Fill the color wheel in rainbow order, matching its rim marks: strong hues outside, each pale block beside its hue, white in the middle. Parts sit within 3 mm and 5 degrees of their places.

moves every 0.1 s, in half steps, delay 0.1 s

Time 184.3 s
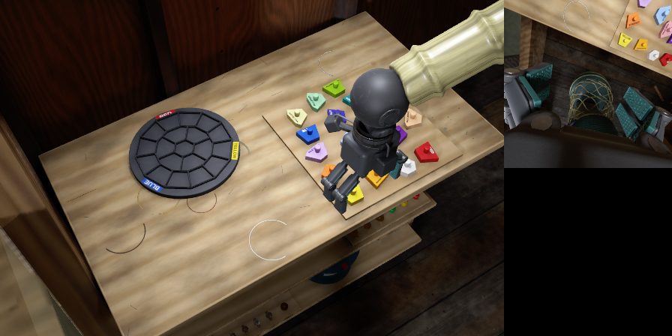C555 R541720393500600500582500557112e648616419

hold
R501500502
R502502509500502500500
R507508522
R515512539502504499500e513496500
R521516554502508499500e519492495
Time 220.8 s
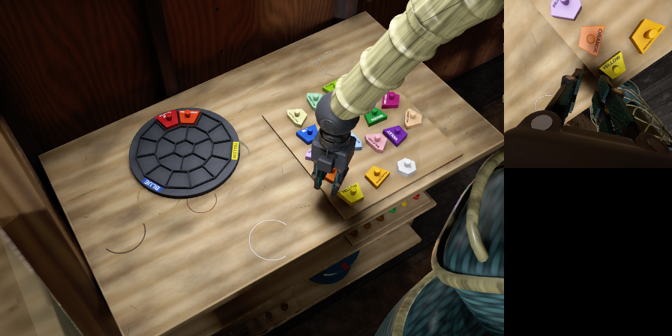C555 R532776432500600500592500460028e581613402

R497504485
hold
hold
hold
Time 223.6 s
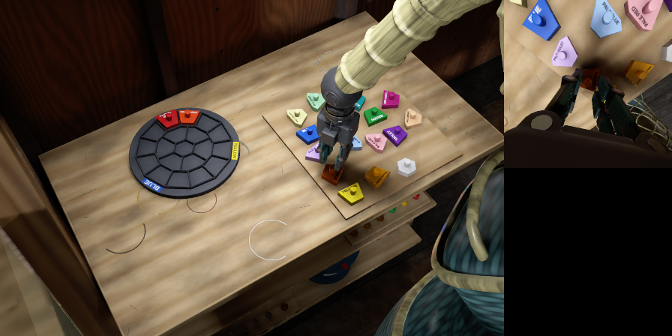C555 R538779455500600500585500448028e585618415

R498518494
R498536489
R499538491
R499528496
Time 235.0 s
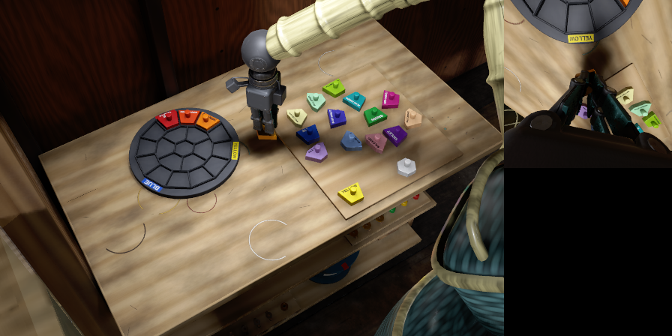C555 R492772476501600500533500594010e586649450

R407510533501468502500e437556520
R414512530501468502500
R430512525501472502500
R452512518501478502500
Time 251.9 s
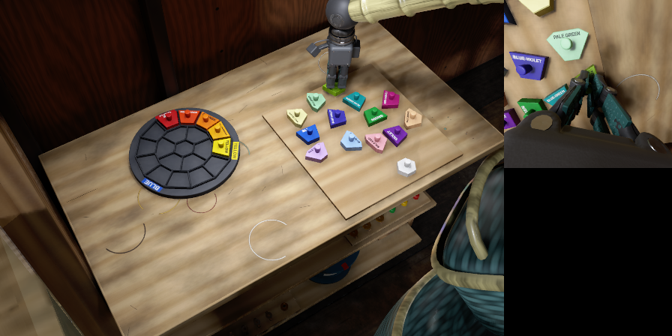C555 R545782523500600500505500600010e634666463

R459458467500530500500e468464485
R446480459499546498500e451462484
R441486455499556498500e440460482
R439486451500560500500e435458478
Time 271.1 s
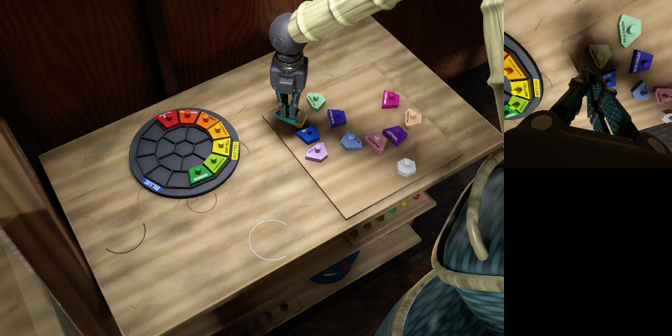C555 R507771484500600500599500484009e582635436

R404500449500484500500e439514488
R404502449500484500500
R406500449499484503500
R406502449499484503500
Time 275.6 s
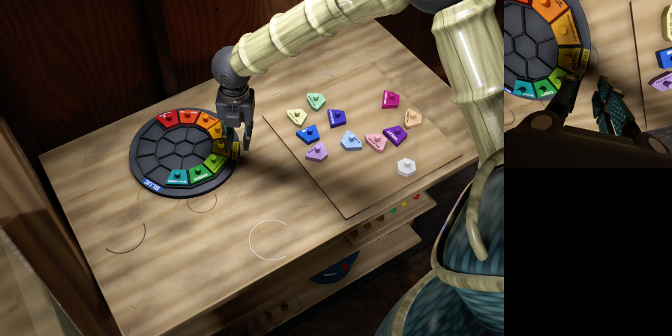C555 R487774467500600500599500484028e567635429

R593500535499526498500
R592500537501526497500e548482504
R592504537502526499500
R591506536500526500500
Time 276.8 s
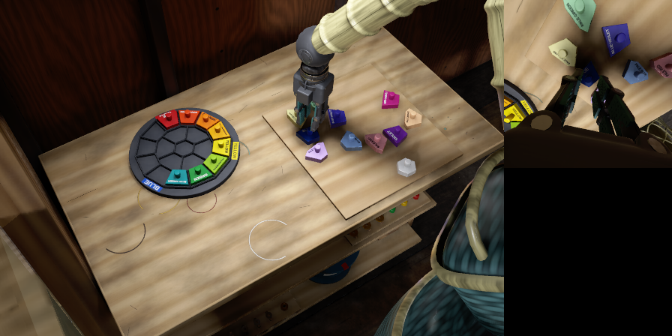C555 R525777483500600500583500445028e587630432

R499522498
R498542497
R498546497
R500534500
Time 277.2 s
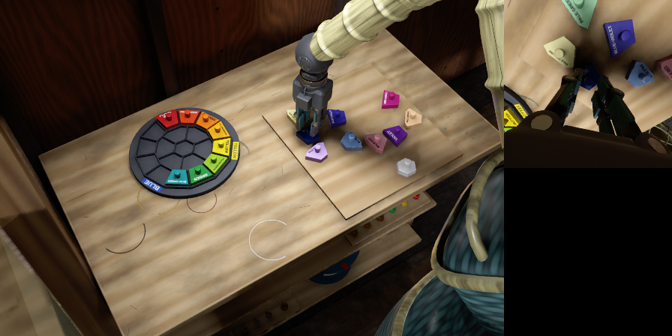C555 R525784483500600500583500445028e583633434

R500522500
R500514500
hold
hold
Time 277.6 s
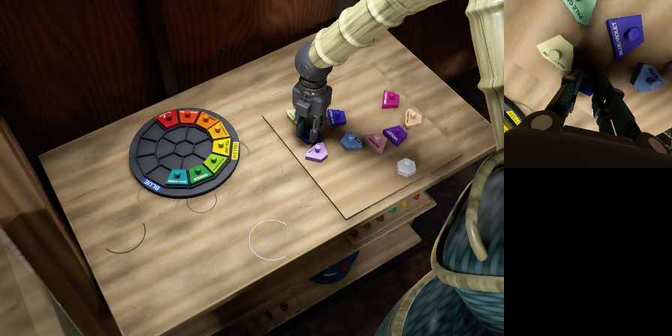C555 R525788483500600500583500445028e581635435

hold
R499500498500500500472
hold
hold
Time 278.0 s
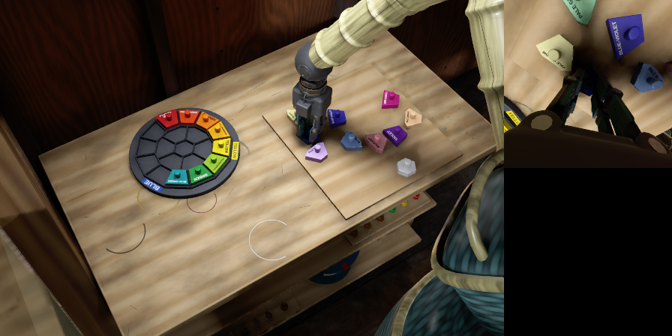C555 R525788483500600500583500445010e581635435

hold
hold
hold
R500478500
R500438500e529470478
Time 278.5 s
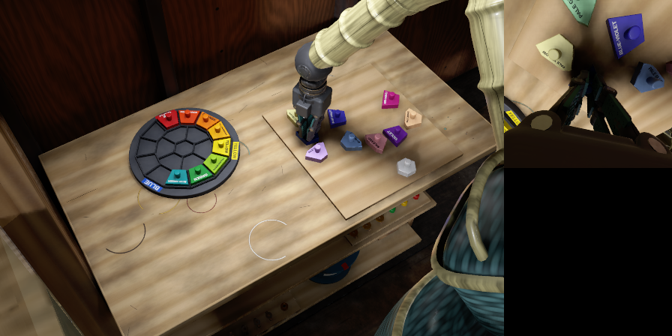C555 R525786483500600500583500445010e582634435

R482424495500492500500e528468474
R451442484500478500500e504484485
R425470478499462498500e484502498
R411482475499446498500e478516510
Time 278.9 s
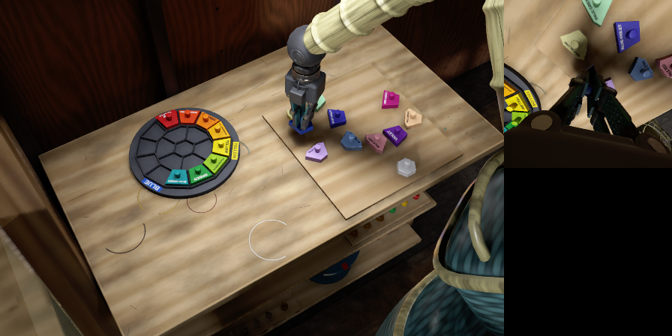C555 R516774480500600500591500459010e584630431

R406488471500438500500e478524517
R405490469501438502500e474526519
R405494469499438503500
R404494470498436501500
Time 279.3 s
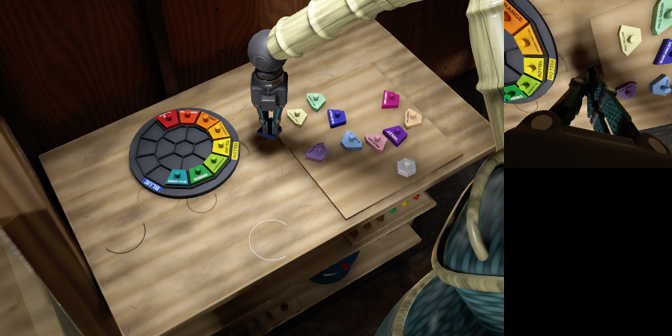C555 R495771473500600500600500505010e578636435

R405496472498436501500
R406498471501438502500
R405500469501438502500e458542520
R405502469498436501500
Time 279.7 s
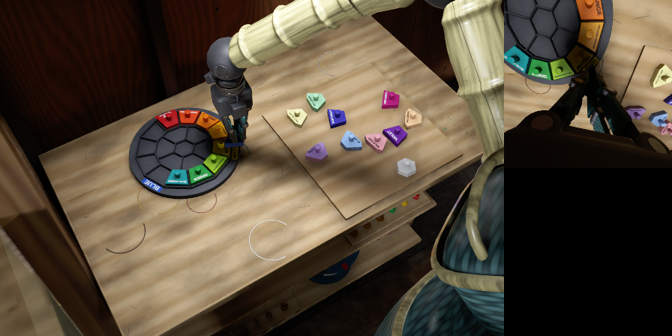C555 R474771467501600501586499552010e568644439

R405504472498436501500
R405504472499438503500
R405504469501438502500
R405508469501436502500e442556507
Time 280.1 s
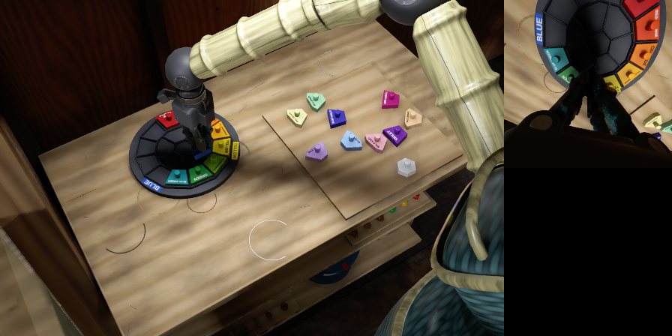C555 R453771461500600500551500586010e556655441

R411512470500440500500e444558506
R419512475498448501500e445554500
R434512479499458503500e455544497
R453512483501472502500e468532495
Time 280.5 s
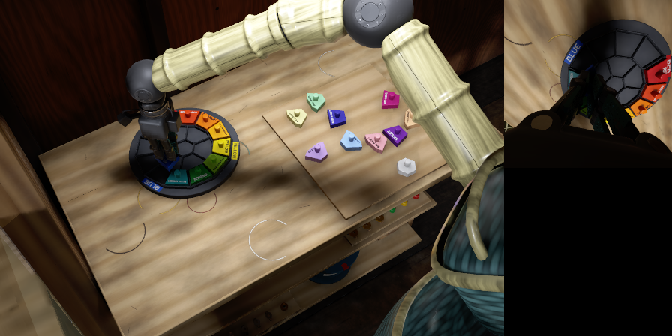C555 R435774455501600500514500599010e544667441

R476508492501484502500
R491502497
hold
R500500500500500500500
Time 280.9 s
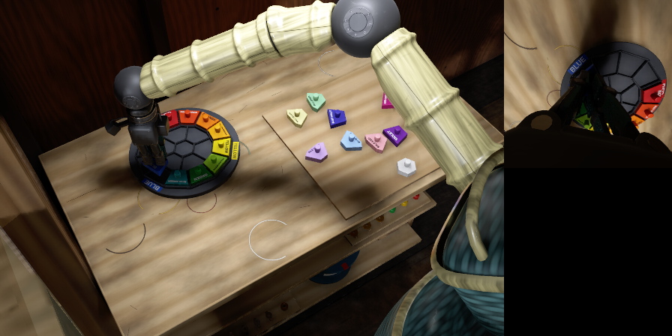C555 R432775454500600500506500600010e541669441

hold
R500512500500496500500
R503532501500488500500
R503544501500488500500
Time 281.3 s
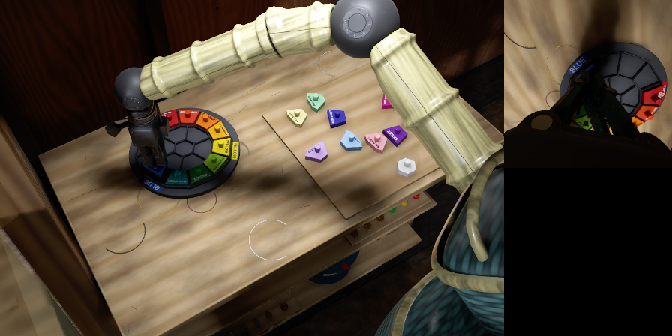C555 R432778454500600500502500600010e541671442

R500540500500494500500
R499526498
R500518500
R500510500
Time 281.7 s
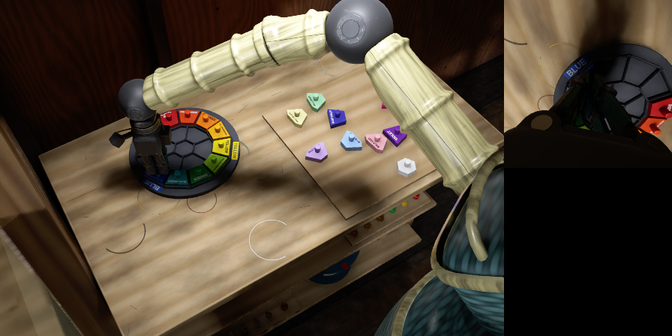C555 R432785454500600500499500600010e539675442

R500504500
hold
hold
R500500500500500500512
hold
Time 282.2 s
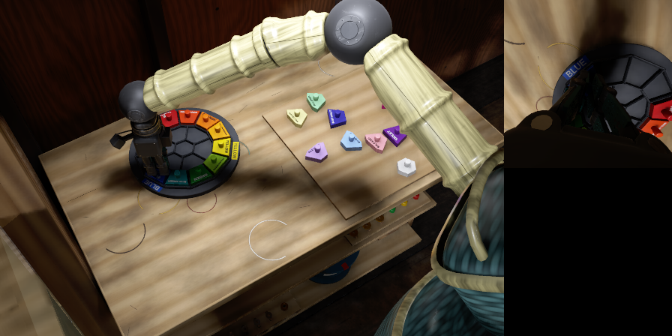C555 R432786454500600500499500600010e539675442

hold
hold
R502480499
R500450500e513478498
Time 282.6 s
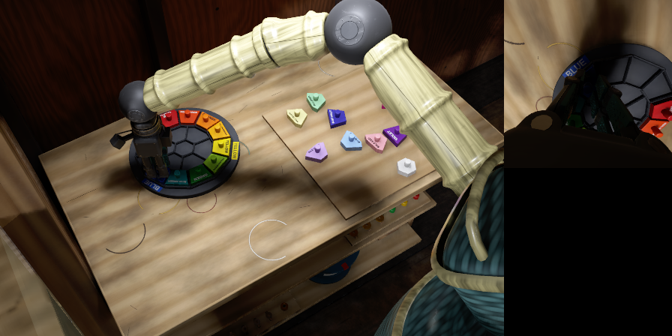C555 R432785454500600500499500600022e539674442

R519440507500504500506e531466503
R554458520500512500500e552458513
R583478531500518500500e569456521
R596488537500518500500e579458525
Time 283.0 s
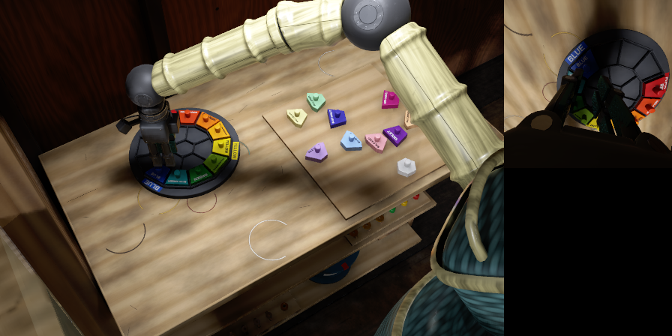C555 R443775458500600500507500600028e550665445

R602492538499518498500e580462524
R600492539499518498500e581466521
R600494539499518498500e581468518
R602494538500520500500e580470516
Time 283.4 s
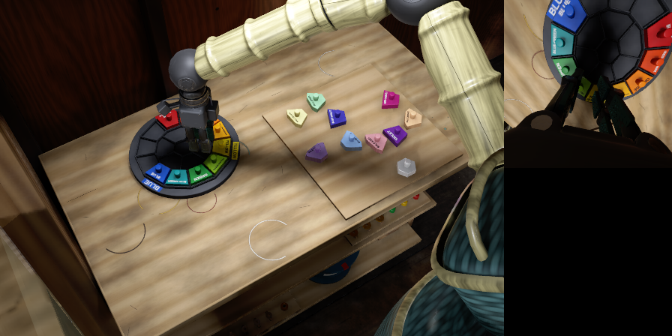C555 R465774467500600500521500598028e568657450

R602496538500520500500e581474514
R602496538499518498500e580478512
R602498538501518497500e579480510
R599498538501518497500e578482509
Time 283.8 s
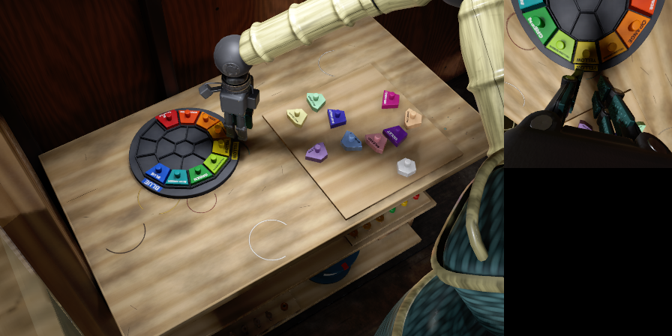C555 R488773475499600500535500594028e587652452

R599500538499518498500e578486506
R600500539500518500500e579488503
R602502538502520499500e580490502
R602500538501520497500
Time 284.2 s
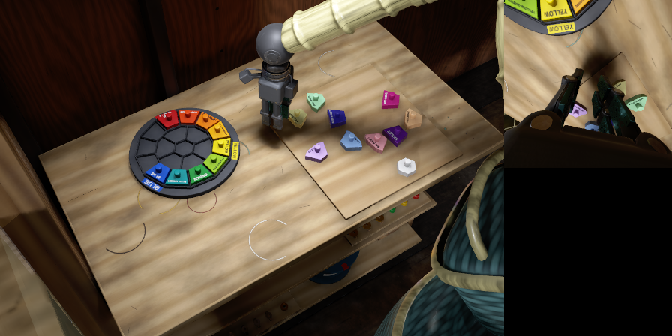C555 R510774484499600500548500588028e605649454

R600504539499518498500
R600506539499518498500
R596506537502518499500e573500497
R587506534502518499500e565504497
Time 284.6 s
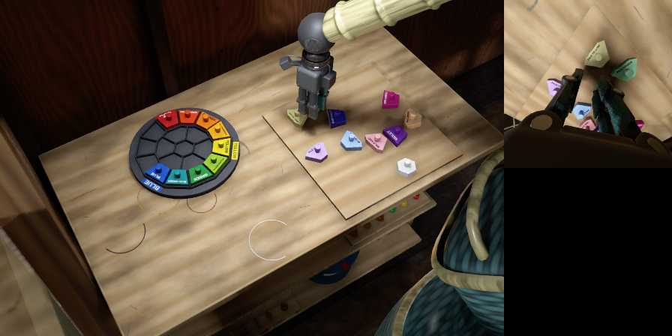C555 R532775492499600500560500580028e623648453

R570510526499516498500e548504497
R548510518499514498500e529502497
R528506510e513500498
R511502505502504499500e503498498
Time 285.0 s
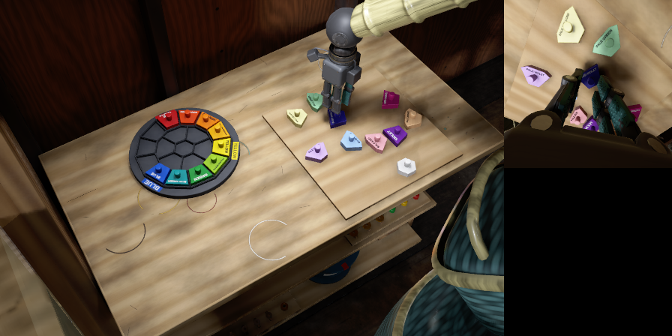C555 R544777497499600499568501574028e631649453

Re497498499
hold
R499498498
R500510500
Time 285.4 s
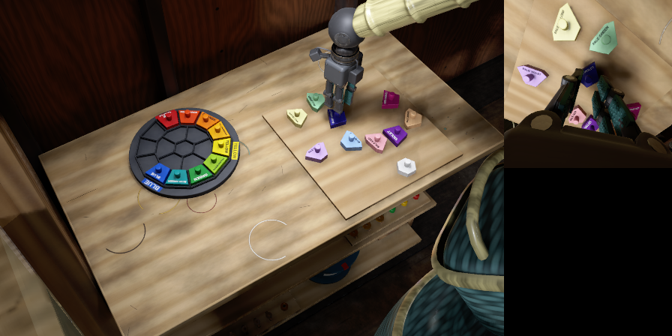C555 R544777497500600500568500573028e631649453

R503532501
R501546502
R500544500e487520516
R499530498
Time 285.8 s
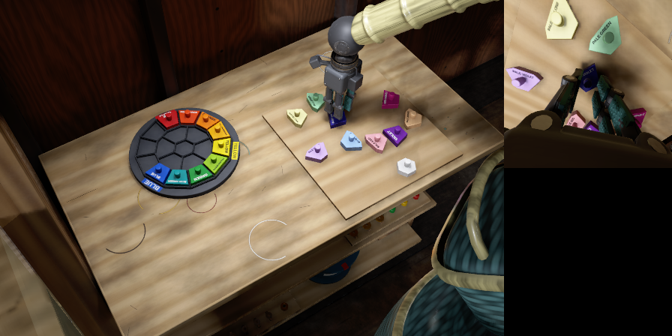C555 R544785497500600500568500573028e628652455

R501518497
R500510500
hold
hold
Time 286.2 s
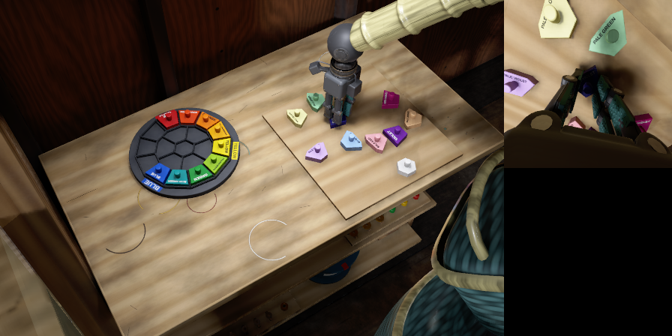C555 R544788497500600500568500573028e627653456

hold
R499498498500498500472
hold
hold
hold
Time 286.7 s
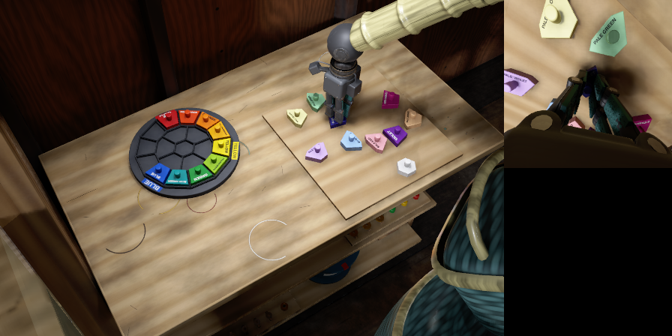C555 R544788497500600500568500574010e627653456

R500478500
R500438500
R481424493e512472478
R448446484500496500500e478482488
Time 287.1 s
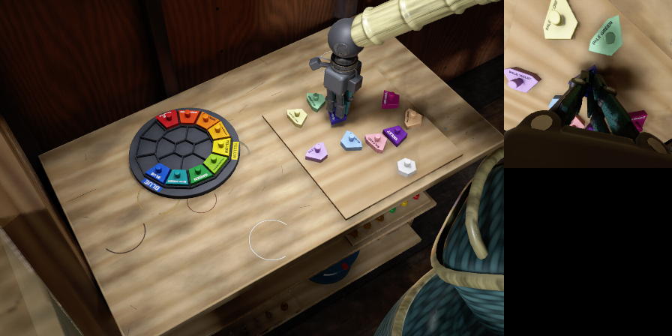C555 R544780497499600500568500574010e629649453

R421472478499492498500e444490499
R406482474499490498500e430496503
R402486471500490500500e425498502
R399488471501492502500e422500501
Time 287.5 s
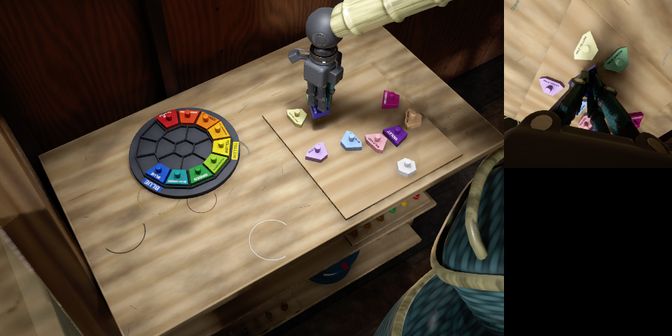C555 R526773492500600500563500578010e615648453

R399492471501492502500e423504500
R400494472500492500500
R402496471498492501500
R399496471499490503500
